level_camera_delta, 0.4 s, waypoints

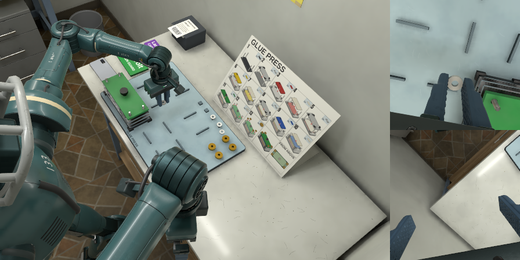R -4 617 195, 0 100 0, -7 0 100, 110. L -77 940 738, 1 100 0, -83 1 -56, 19. Base. Camera 1054, 3 84 55, 100 -4 0

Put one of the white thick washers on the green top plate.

R500500500500500500500 L434476486499500501494 B500500500
